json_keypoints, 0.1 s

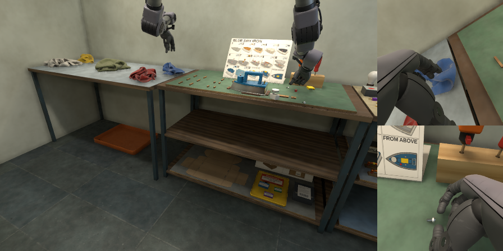R 548 -377 817, 8 46 -88, 90 -41 -14, 9, tips 16 29 108, 22 63 109, 5 43 74, -11 40 66, -27 38 60. L 592 425 985, 0 0 -100, -100 0 0, 96, tips 15 12 123, 26 -105 124, 5 -106 125, -16 -106 122, -40 -102 103. Base. Camera -838 -142 1141, 86 26 -43, 29 -96 1
{"right": {"points": [538.5, -432.0, 922.8, 534.4, -370.8, 818.6, 560.7, -383.0, 814.5], "thumb": [15.7, 28.9, 108.2], "index": [22.3, 62.9, 109.5], "middle": [5.0, 43.5, 74.5], "ring": [-11.3, 40.1, 66.3], "little": [-27.1, 37.9, 59.9]}, "left": {"points": [592.3, 424.6, 1104.7, 534.3, 424.6, 984.7, 650.3, 424.6, 984.7], "thumb": [15.0, 12.0, 123.1], "index": [25.9, -105.4, 124.4], "middle": [5.0, -106.2, 125.3], "ring": [-16.1, -106.3, 121.7], "little": [-39.7, -102.0, 103.2]}, "base": [0.0, 0.0, 0.000]}

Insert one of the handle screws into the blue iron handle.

{"right": {"points": [541.5, -429.5, 918.1, 539.7, -367.7, 814.5, 562.9, -378.6, 810.8], "thumb": [15.7, 29.9, 108.2], "index": [22.3, 61.9, 109.5], "middle": [5.0, 43.5, 73.3], "ring": [-11.3, 40.1, 65.4], "little": [-27.1, 37.9, 58.9]}, "left": {"points": [592.4, 424.8, 1104.9, 534.4, 424.7, 984.9, 650.4, 424.8, 984.9]}}
